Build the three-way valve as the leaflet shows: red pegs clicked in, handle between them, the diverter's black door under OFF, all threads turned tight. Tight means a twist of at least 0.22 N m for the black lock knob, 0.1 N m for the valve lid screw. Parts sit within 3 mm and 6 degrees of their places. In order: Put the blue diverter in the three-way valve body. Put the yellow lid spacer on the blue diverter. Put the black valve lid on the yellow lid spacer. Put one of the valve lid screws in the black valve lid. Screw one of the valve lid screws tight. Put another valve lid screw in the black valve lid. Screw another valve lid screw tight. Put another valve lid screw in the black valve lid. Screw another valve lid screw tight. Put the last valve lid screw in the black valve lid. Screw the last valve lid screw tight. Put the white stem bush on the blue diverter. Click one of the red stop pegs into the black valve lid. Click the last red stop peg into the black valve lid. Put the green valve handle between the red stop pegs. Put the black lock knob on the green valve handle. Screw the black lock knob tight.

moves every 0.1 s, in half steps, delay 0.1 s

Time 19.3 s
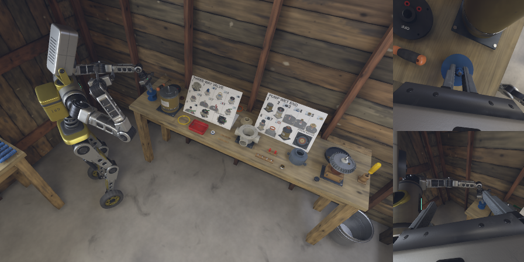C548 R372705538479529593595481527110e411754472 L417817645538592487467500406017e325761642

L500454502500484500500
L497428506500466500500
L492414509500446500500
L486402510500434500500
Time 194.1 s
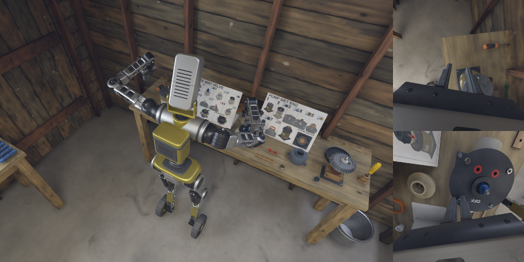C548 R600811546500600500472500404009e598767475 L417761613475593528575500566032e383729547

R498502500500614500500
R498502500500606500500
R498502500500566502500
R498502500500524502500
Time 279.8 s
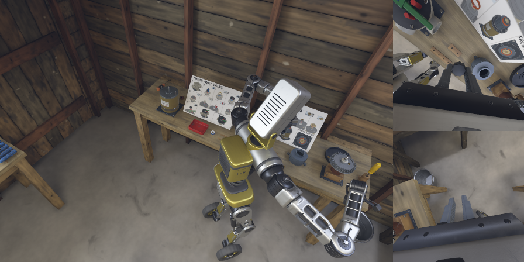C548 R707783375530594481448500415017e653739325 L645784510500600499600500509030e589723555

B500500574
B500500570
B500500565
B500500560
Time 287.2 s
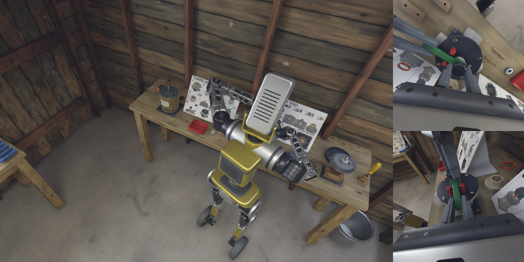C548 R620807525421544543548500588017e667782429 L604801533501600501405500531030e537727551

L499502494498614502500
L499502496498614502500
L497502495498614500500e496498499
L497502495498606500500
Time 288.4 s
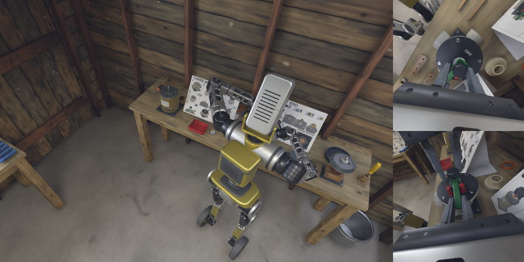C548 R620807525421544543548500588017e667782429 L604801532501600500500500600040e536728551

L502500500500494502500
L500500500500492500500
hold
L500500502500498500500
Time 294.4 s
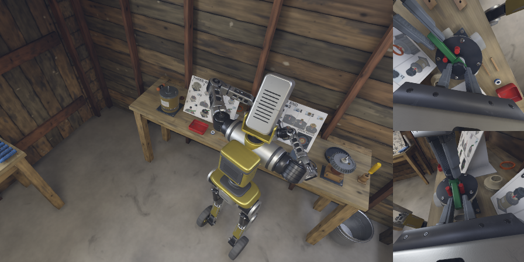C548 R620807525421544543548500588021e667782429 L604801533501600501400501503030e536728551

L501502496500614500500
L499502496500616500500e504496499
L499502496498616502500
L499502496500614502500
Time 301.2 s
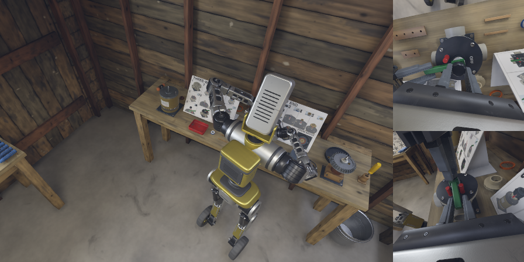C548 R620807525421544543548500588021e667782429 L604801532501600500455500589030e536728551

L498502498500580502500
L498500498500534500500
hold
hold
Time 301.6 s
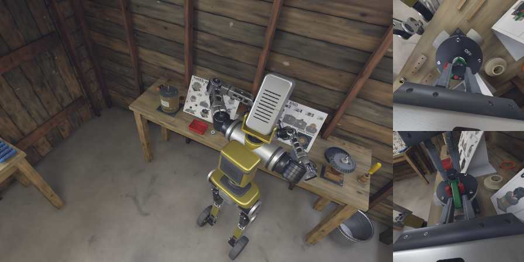C548 R620807525421544543548500588021e667782429 L604801532501600500500500600030e537728551

L498500500498500500510
L498500500498500500509
hold
hold
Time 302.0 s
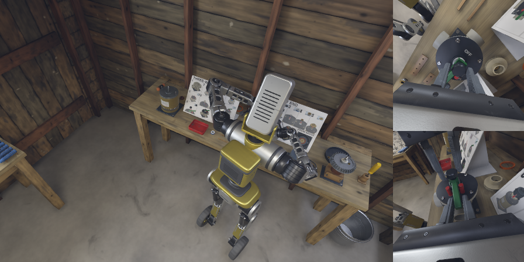C548 R620807525421544543548500588021e667782429 L604801532501600499501501600039e536728551

L502500500500486500500
L502500500500442500500e506494499
L500500500500404502500
L500500500500388500500
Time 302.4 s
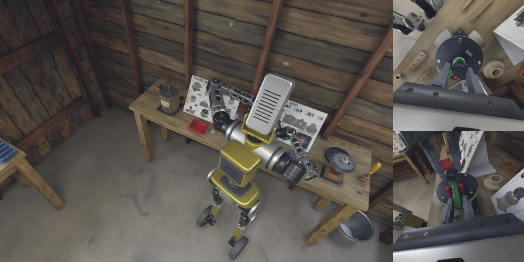C548 R620807525421544543548500588021e667782429 L604801532501600500472501596039e537728551

L500500500500386500500
L498502500500386500500e500500500
L500500500500384500500
L500500500500384500500
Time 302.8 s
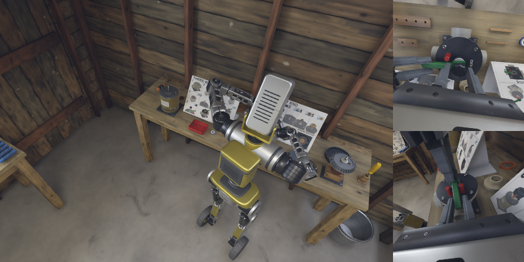C548 R620807525421544543548500588021e667782429 L604801532501600501409501542039e537728551

L500500500500386500500
L500500500500386500500e502498500
L500500500500386500500
L500500500500386500500
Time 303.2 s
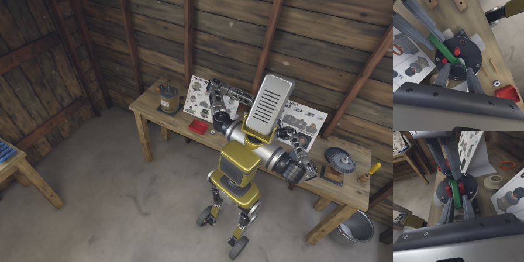C548 R620807525421544543548500588021e667782429 L604801532500600501409500458039e537729551

L500500500500386500500
L500500502500384500500e500502500
L500500502500384500500
L500500500500386500500
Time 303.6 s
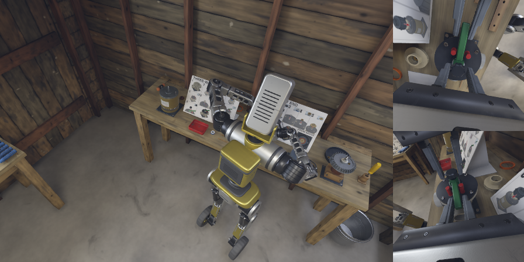C548 R620807525421544543548500588021e667782429 L604801532499600501473500404039e537730551

L500500500500386500500e500498500
L500500500500386500500
L500500498500386500500
L500500500500384500500
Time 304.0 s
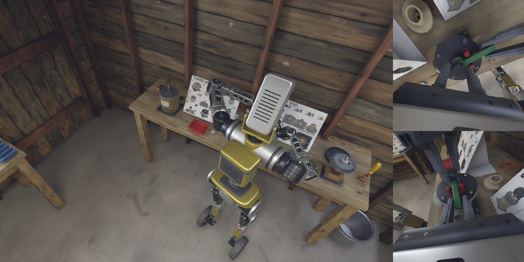C548 R620807525421544543548500588021e667782429 L604801532499600500555500416039e537730551

L500500500500386500500e498500500
L500500500500386500500
L500500498500386500500
L500500500500386500500
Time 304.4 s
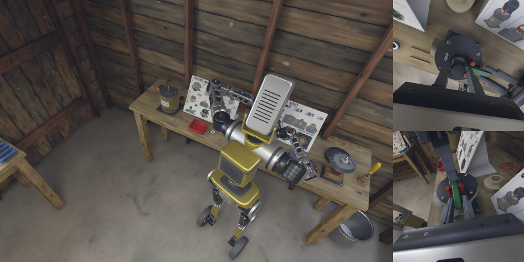C548 R620807525421544543548500588021e667782429 L604801532500600499599500487039e536731551

L500500500500386500500e498498500
L500500500500384500500
L500500500500400500461
L500500500500442502500
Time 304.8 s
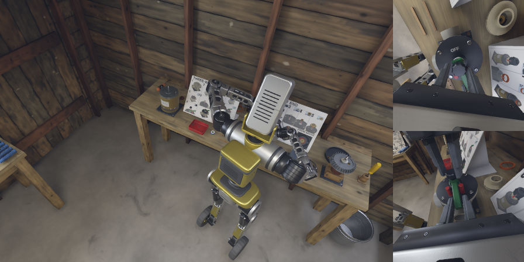C548 R620807525421544543548500588021e667782429 L604801532501600499575500566039e536731551

hold
L500500500500498500500
L498502500500516500500
L500502500500558500500
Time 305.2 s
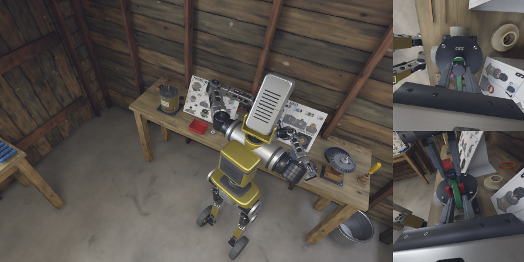C548 R620807525421544543548500588021e667782429 L604801532500600499564500577030e536731551

L500502500500596500500e506494499
L500500500500612500500
L498500500500614500500
L500500500500614500500
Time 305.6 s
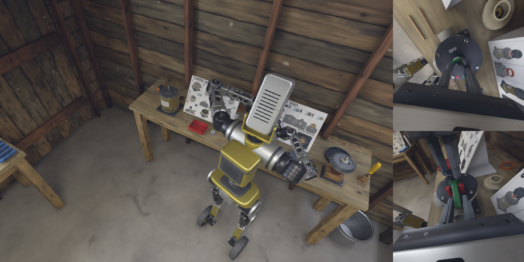C548 R620807525421544543548500588021e667782429 L604801532500600499599500517030e536731551

L500500500502616500500e508494500
L500502500500616500500
L500502500500614500500
L500502500500614500500
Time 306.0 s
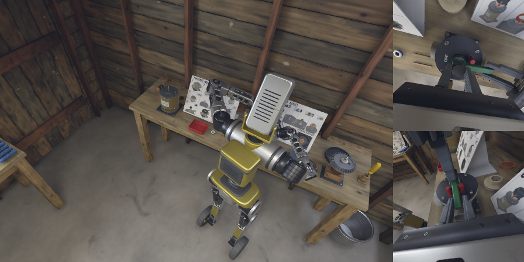C548 R620807525421544543548500588021e667782429 L604801532499600500577501436030e537730551

L500502500500616500500e500496500
L500502500500616500500
L502502498500614500500
L502502498500614500500e502494500
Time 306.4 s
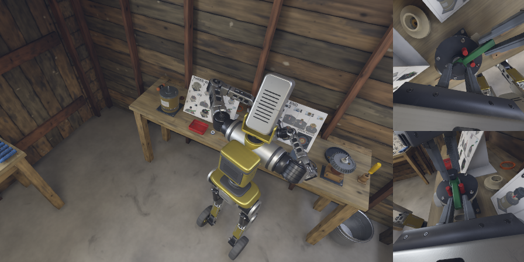C548 R620807525421544543548500588021e667782429 L604801532499600501502501400030e537730551

L502502498500616498500
L502502498498616498500
L502502498498614500500
L503502496498614500500e500494500
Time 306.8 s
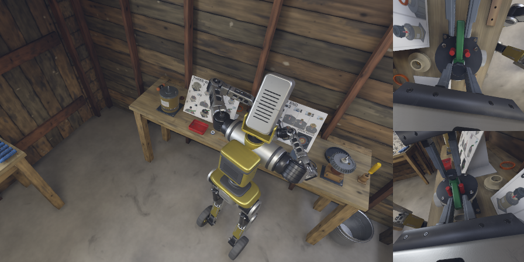C548 R620807525421544543548500588021e667782429 L604801533500600501425501434030e537729551

L501502496498616500500
L501502496498616500500
L501502496498614500500
L501502496498614500500
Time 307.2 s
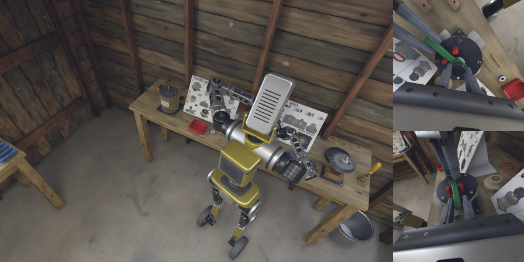C548 R620807525421544543548500588021e667782429 L604801533500600501401500513030e537729551

L501502496498616500500e498498500
L501502496498616500500
L499502496498614500500
L499502496498614500500e500494500
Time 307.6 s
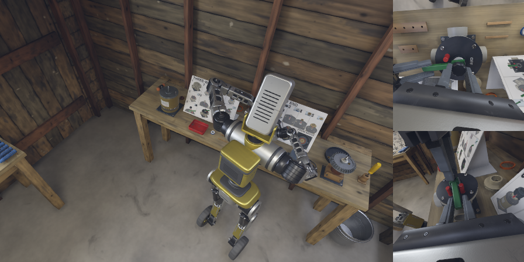C548 R620807525421544543548500588021e667782429 L604801532501600501446500584030e537728551

L498502498500600500500
L498502498500558500500
hold
hold
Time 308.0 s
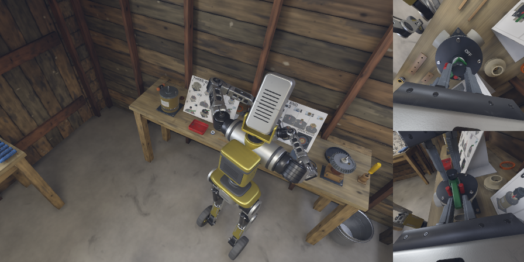C548 R620807525421544543548500588021e667781429 L604801532501600500500500600030e537728551

L500502498498500500510
L500502498498500500509
L500500500500498500500
L500498500500466500500
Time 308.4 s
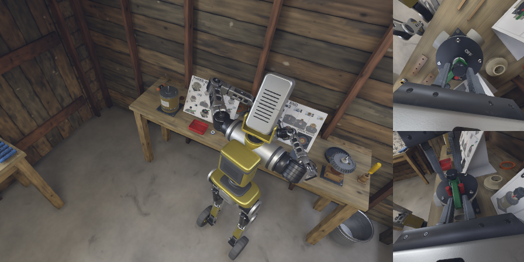C548 R620807525421544543548500588021e667781429 L604801532501600499501501600039e537728551

L500500500500424500500
L500500500500398500500
L500500500500392500500e500498500
L500500502500392500500
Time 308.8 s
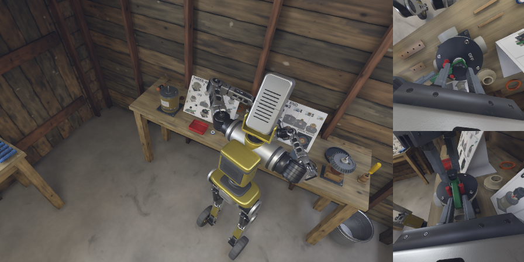C548 R620807525421544543548500588021e667782429 L604801532501600500446500584039e537728551

L500500500500392500500
L500500500500392500500
L500500500500392500500e502496500
L500500500500392500500
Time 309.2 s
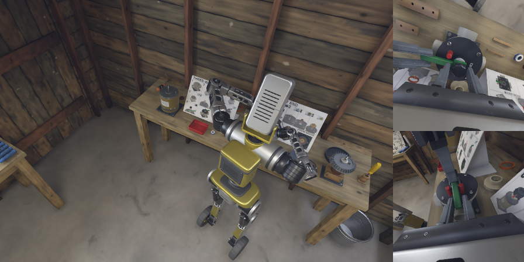C548 R620807525421544543548500588021e667782429 L604801532500600501402500519039e537728551

L500500500500392500500
L500500500500390500500
L500500502500390498500
L500500502500392498500e498500500
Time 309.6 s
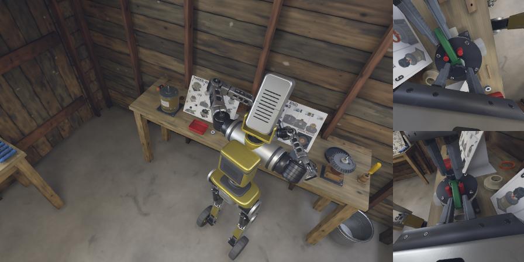C548 R620807525421544543548500588021e667782429 L604801532500600501419500441039e537730551

L498500500500392500500
L500500498500392500500
L500500500500392500500
L500500500500392500500e500500500
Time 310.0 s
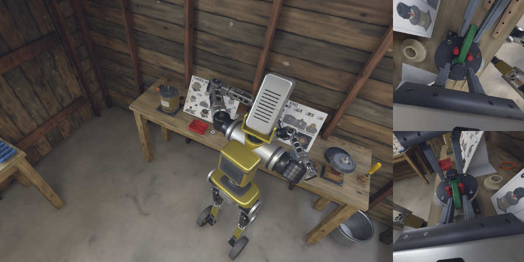C548 R620807525421544543548500588021e667782429 L604801532499600501488501401039e537730551

L500500500500392500500
L500500500500392500500
L500500500500390500500e500500500
L500502500500390500500
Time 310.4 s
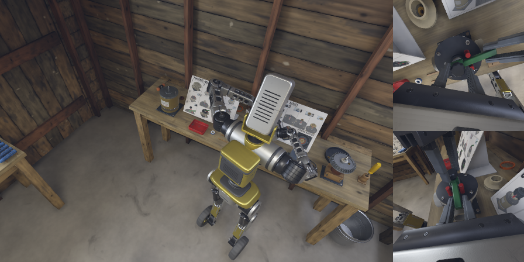C548 R620807525421544543548500588021e667782429 L604801532499600500564501423039e537730551

L500500498500392500500
L500500500500392500500
L500500500500392500500e498498500
L500500500500392500500
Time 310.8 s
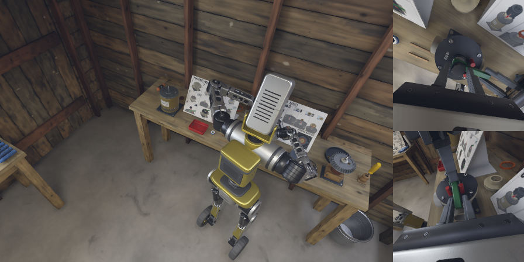C548 R620807525421544543548500588021e667782429 L604801532499600499600501494039e537731551

L500500500500394500461
L500500500500424500500
L500500500500466500500
hold
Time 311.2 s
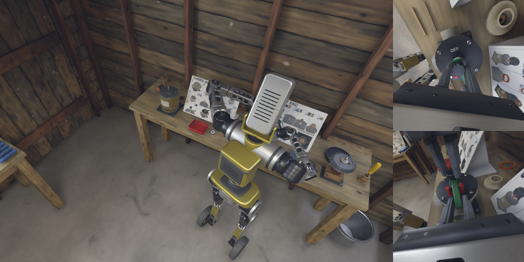C548 R620807525421544543548500588021e667782429 L604801532500600499584501555030e536732551

L500502500500502500500
L500502500500534500500
L500500500500576500500e502492498
L500502500500602500500
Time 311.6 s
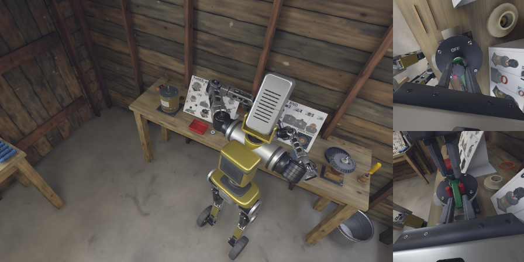C548 R620807525421544543548500588021e667782429 L604801532500600499591501540030e536731551

L500502500500608500500
L500502500500608500500
L500502500500610500500
Re500502500 L500502500500610500500e502492500
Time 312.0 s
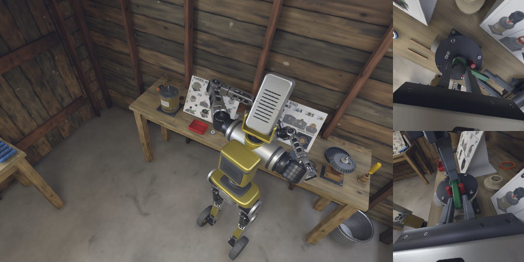C548 R620807525421544543548500588021e667782429 L604801532499600500592501462030e537731551

L500502498500608500500
L500502498500608500500
L500502500500610500500
L502502500500610500500
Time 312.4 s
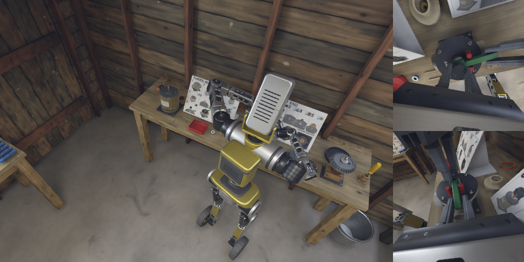C548 R620807525421544543548500588021e667782429 L604801532499600501535501407030e537730551

L502502498500608500500e500496500
L502502498498608500500
L502502498498608500500
L502502498498608500500e500496500
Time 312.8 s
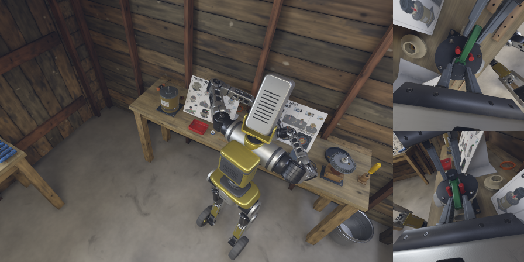C548 R620807525421544543548500588021e667782429 L604801533499600501456501410030e537730551

L501502496498610500500
L501502496498610500500
L501502496498608500500e498498500
L501502496498608500500
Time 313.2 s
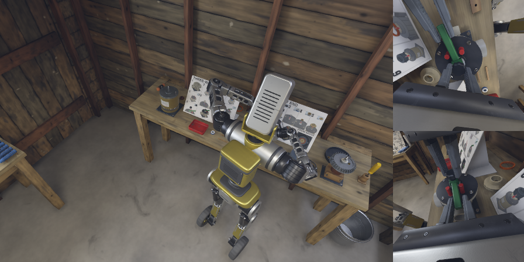C548 R620807525421544543548500588021e667782429 L604801533500600501405500470030e537729551

L501502496498610500500
L501502496498610500500e498498500
L501502496498610500500
L499502496500610500500
